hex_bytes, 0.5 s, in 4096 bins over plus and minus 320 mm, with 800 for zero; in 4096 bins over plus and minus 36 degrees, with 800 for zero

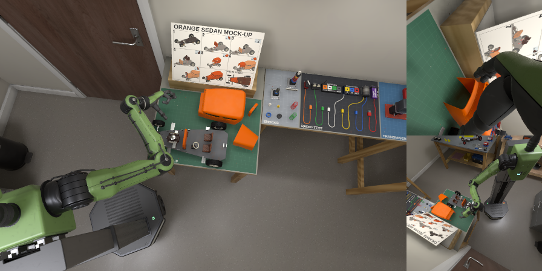R -169 1205 472, 66 70 -26, 28 9 96, 96, tips 15 -12 123, 24 106 124, 6 106 126, -10 40 66. Base. Camera 2220, 0 97 26, 100 0 0

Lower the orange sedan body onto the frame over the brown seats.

8088087FA8008008000008008008008008008008008008008008008007FB8007A9
